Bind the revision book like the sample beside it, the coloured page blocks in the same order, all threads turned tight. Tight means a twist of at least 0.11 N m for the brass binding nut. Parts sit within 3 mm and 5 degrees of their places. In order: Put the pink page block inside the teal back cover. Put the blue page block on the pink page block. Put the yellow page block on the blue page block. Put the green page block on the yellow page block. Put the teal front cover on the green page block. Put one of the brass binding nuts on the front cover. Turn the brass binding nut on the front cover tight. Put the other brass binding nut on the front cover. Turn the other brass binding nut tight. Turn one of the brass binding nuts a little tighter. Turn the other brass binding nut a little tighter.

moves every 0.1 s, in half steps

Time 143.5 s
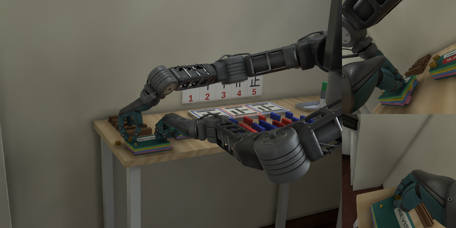C517 R470623584500600500412500547011t515534623i523559625m506561624r490542556e558577640 L494623586442574535563567462000t515452622i525450626m507449626r490459562e564590474

R504504501501604498500
R504504501501598498500t501515495i499492497
R504504501501588498500t501514495i498493497m500492496
R504504499499576497500t501511496i499495498m500494497
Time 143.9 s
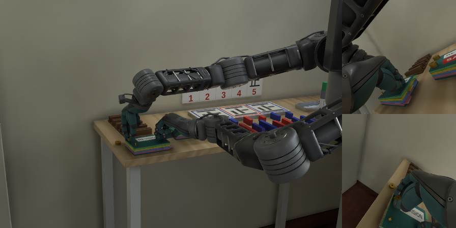C517 R470623584499600500462500593011t515534624i524559625m506561624r490543556e554576617 L494623586442574535563567462000t515452622i525450626m507449626r490459562e564590474

R506506500501548498500
R506504500501518498500t501512496
Rt501515495i498492498m499491497
Rt501518494i498491497m499490496
Rt501514495i498493497m500493497
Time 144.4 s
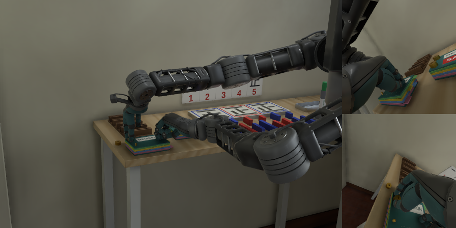C517 R470623584499600500476499597011t516534624i524559625m506560624r490543556e554573608 L494623586442574535563567462000t515452622i525450626m507449626r490459562e564590474

R504504499499494497500t500505499i500498499m501498499
R504502499499490497500t500499500i500501500m501502500e498498518
R504500499500490500500t500496500i500503500m500503500
R504500501500484500500t500495500i500504500m500505500
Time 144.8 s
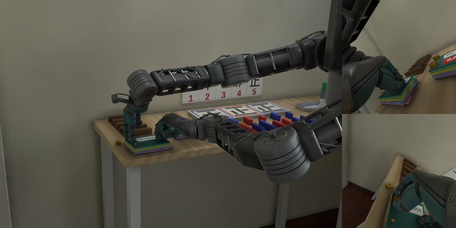C517 R470623584499600501472499596016t516532624i524561625m507563624r490543556e554572610 L494623586442574535563567462000t515452622i525450626m507449626r490459562e564590474

R503500499498454499500
R502500501498424499500i500503500m500501500
R503500503500408500500t499498500i500503500m500501500r500498505
R504502501502402501500r500499505e518508607
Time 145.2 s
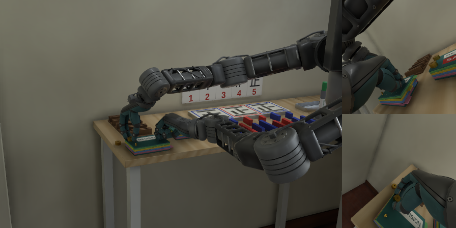C517 R471623584500600500430500572023t516528624i524565625m507566624r490542557e556577628 L494623586442574535563568462000t515452622i525450626m507449626r490459562e564590474

R503500499500400500500t499498501i499502501m500501501r500500506
R503500499498400499500m500501501r500499505
R501500498497402501500i500501500r500499505
R501498498499402502500r500499503e520492557
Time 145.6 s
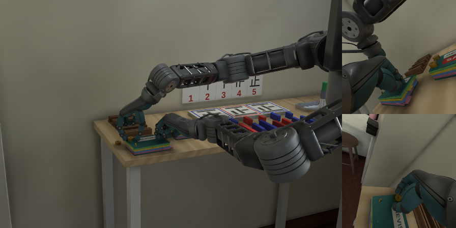C517 R471623584500600500400500506027t515526625i524567626m507568625r490541564e561578646 L494623586442574535563568462000t515452622i525450626m507449626r490459562e564590474

R500498500499408502500
R499498502497414501500e507486525
R497498501497418501500
R497498501499422502500
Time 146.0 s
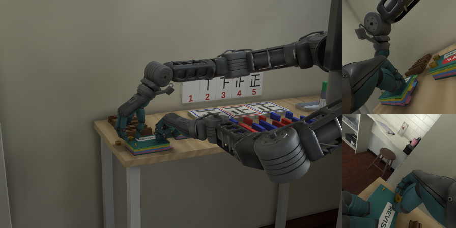C517 R471623584500600501418500443027t515526625i524568625m507568625r490540566e563575652 L494623586442574535563568462000t515452622i525450626m507449626r490459562e564590474

R500500500500422500500
R501504498500418500500
R501506498499416502500
R501504496499440502500
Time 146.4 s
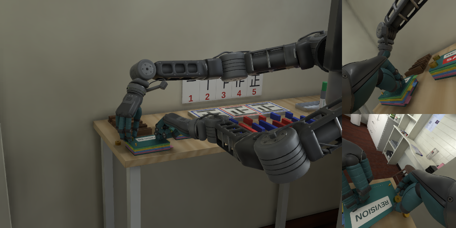C517 R471623584500600500464500407027t515526625i524568625m507568625r490540566e559575642 L494623586442574535563568462000t515452622i525450626m507449626r490459562e564590474

R503502497500474500500
R502502501502494501500
hold
Rt500503500i500498500m500497500
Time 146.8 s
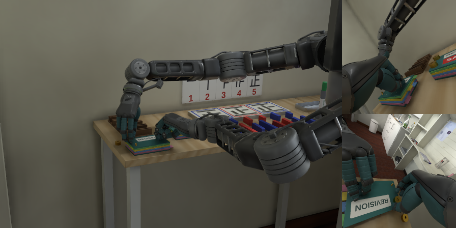C517 R471623584500600500476500403027t515526625i524568625m507568625r490540566e557574639 L494623586442574535563568462000t515452622i525450626m507449626r490459562e564590474

R502502501500502500500t500506500i500495500m500495500
R501502503500504500500t500506500m500495500
R501504503500506500500t500501500i500495500m500495500
R502504501500508500500t500503499i499500500m500499500
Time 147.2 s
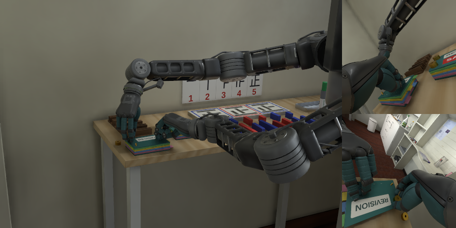C517 R471623584500600500473500404017t515530625i524563625m507562626r490540566e557575640 L494623586442574535563568462000t515452622i525450626m507449626r490459562e564590474

R503504499500508500500t501510497i499497499m500497498r500500499
R503502499500508500500t502518494i499494498m499494497r500500497
R501502498500506500500t503525490i499489496m499490495
R501502498498508499500r500500497
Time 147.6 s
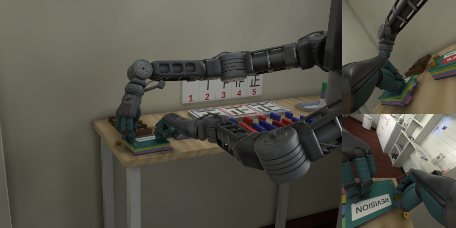C517 R471624584500600500468500405013t515533624i524561625m506561625r490541564e558575641 L494623586442574535563568462000t515452622i525450626m507449626r490459562e564590474

R501500496498530499500t502523491m500489495r500500497e508502528
R501500496500558500500i498491497
R503500499500576500500r500500497
R503502499498580499500m499490496
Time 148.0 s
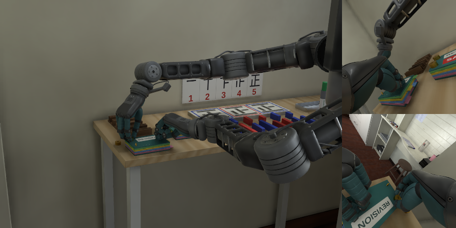C517 R471624584500600501436501423011t515534624i524560624m507561624r490541560e561575650 L494623586442574535563568462000t515452622i525450626m507449626r490459562e564590474

R501502498498580499500r500501497
R501502498498582499500
R501502498499586497500t503521492i498492497r500501498
R502502501499590497500
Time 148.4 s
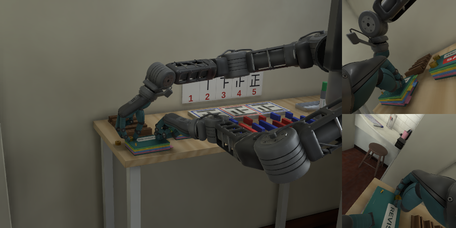C517 R471623584500600500403500474011t514534623i524559624m506561625r490542557e562575651 L494623586442574535563568462000t515452622i525450626m507449626r490459562e564590474

R502504501498592499500t503518494i499494498m499490496r500501499
R502504501500594500500t503514496i499496499m500492497
R501504503501596498500t503516495i499495498m500491496r500501499
R502504501501596498500t503518494i499493498m500490496
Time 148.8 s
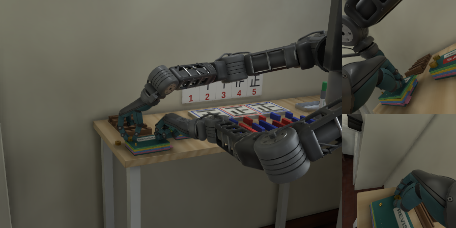C517 R470623584500600500409500542012t515534624i523560624m507562625r490543556e558576639 L494623586442574535563567462000t515452622i525450626m507449626r490459562e564590474

R502504501501596498500
R503506503501594498500t503516494i499495498
R504506501501592498500m499491496
R504506501501566498500t505515495
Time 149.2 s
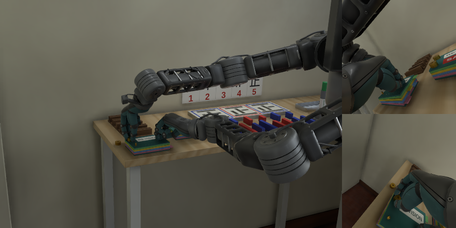C517 R470623584500600500458500591010t513535624i524559624m506561625r490543555e554575617 L494623586442574535563568462000t515452622i525450626m507449626r490459562e564590474

R506504502500528500500t506516494
R505504504t506518494i498493498m500490496
Rt506520493i498491497m500490495
Rt506520492m499489495
Rt505518493m499491496
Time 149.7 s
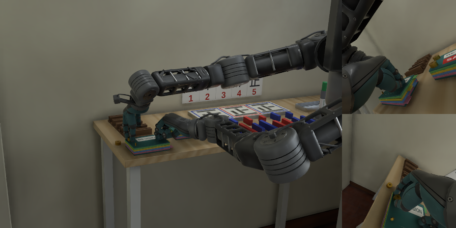C517 R470623584499600500469499595010t514536623i525560624m506560625r490543555e554574612 L494623586442574535563567462000t516452622i525450626m507449626r490459562e564590474

R502504501501496498500t502508498i499496499m500496499
R502504501501494498500t500499500i500501500m501501500e501494511
R502502501498492499500t500497500i500503500m501503500
R502502501498490499500t500495500i500505500m500505500
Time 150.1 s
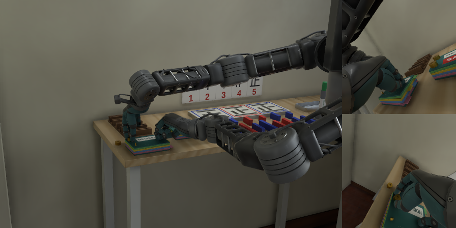C517 R470623584500600500466499594014t514533624i525562625m506562625r490543555e554573614 L494623586442574535563568462000t515452622i525450626m507449626r490459562e564590474

R502502501500490500500t501493500i500506500m500506500r500499503
R503502499500488500500t501492501i499504501r500497506
R503500499500466500500t501493501r500497507
R503500499500436500500t501494501r500499506
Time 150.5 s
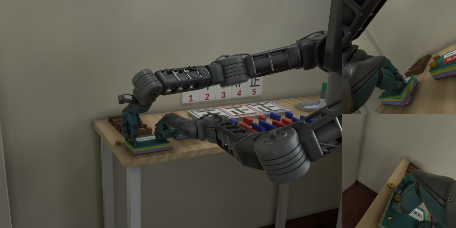C517 R470623584500600500453500588027t515526624i524568625m506567625r490540561e554574619 L494623586442574535563567462000t516452622i525450626m507449626r490459562e564590474

R502502501500416500500m500500501r500500505
R502502501500408500500t501500500e518504600
R503502499500406500500t499502500
R504500501500404500500
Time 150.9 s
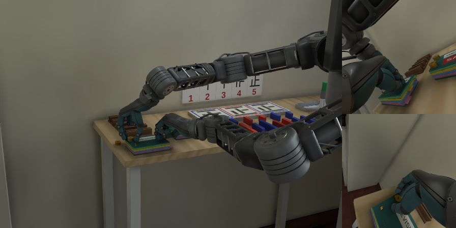C517 R470623584500600501409500541028t516524624i524568626m506567626r490540566e558576639 L494623586442574535563567462000t515452622i525450626m507449626r490459562e564590474

R502502501497404501500t499502500
R502502501497406501500t499501500
R500502500499434502500m500501500
R500502500499470502500e504494514
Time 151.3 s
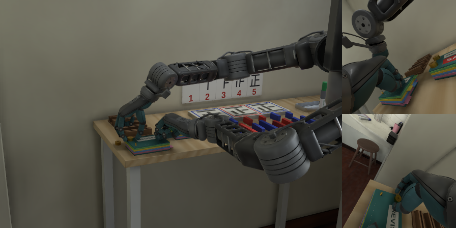C517 R471623584500600501402500479027t515526624i524567626m506568626r490540566e562577651 L494623586442574535563568462000t515452622i525450626m507449626r490459562e564590474

hold
hold
R500502500498504499500t499502500i500497500m500497500
R498504499498508499500t499505500i500494500m500494500
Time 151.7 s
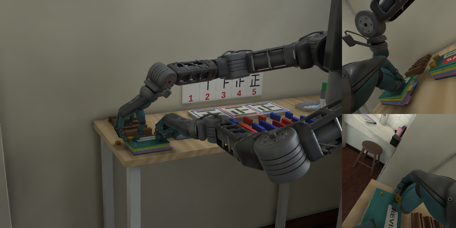C517 R471623584500600500403500476027t515526624i524567626m506568626r490540566e562576651 L494623586442574535563568462000t515452622i525450626m507449626r490459562e564590474

R498504499500508500500t500505500i500494500
R500504500500506500500t500506500i500495500m500494500
R502504501500506500500t500506500
R502504501500508500500t501505499i500497499m500497499
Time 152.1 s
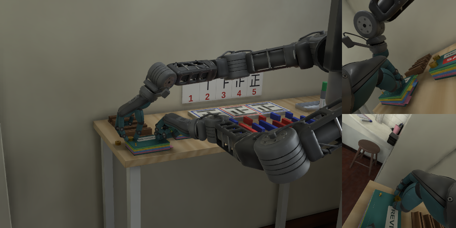C517 R470623584500600500402500481016t515529625i524560626m506560626r490540566e562576651 L494623586442574535563568462000t515452622i525450626m507449626r490459562e564590474

R503504499500508500500t501511496i499494498m500495497r500500498
R503504499500514500500t501513496i499494498m500494497r500500497
R503504499501540498500r500500497
R501504498501570498500t503517495i499493498m499493497r500500497
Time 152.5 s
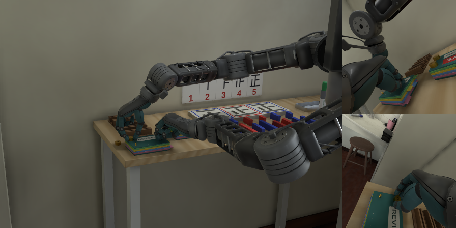C517 R470623584500600500400500497012t513532624i524558625m507560625r490540563e561576648 L494623586442574535563568462000t515452622i525450626m507449626r490459562e564590474

R501504498500586500500i498492498m499492497r500500497
R503506499500590500500i499494498r500500497e476498429
R502506501501592498500t504512497i499497499m500493498r500501497
R503506503501592498500t504508498i500499500m500494498r500501497
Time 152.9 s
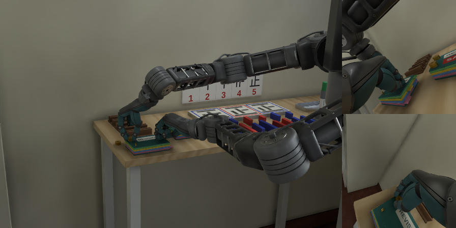C517 R470623584500600499418500558011t513533624i523555624m506561625r490540559e556576634 L494623586442574535563567462000t515452622i525450626m507449626r490459562e564590474

R506506502501590498500
R506506502501584498500t505505499i500502501m499496499r500501498
R504506499501554498500t504503499r500501500
Ri500501500r500500502
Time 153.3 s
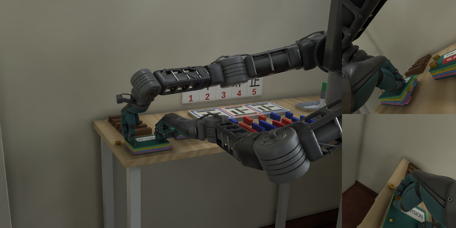C517 R469623584499600500459500591012t516533624i524557625m506561626r490542557e554574615 L494623586442574535563567462000t516452622i525450626m507449626r490459562e564590474

Ri500499499r500500503
Rt500506499i499498499m500494498
Ri499497499m500495498r500500499
R507504498500496500500t500502500i500499500m500498500r500500499
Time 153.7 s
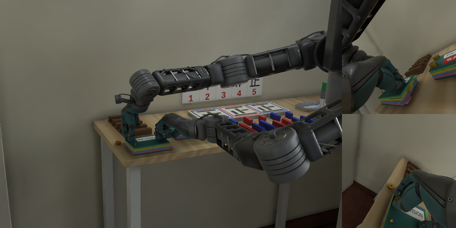C517 R469623584500600500462499593012t517532624i523558625m506561625r490542559e554574614 L494623586442574535563567462000t516452622i525450626m507449626r490459562e564590474

R507504498500492500500t500498500i500501500m500501500
R504504499499492497500t500496500i500503500m500504500
R504502499499492497500t499494500i500505500m500506500
R504502499500490500500t499492500i500510500m500507500r500499503
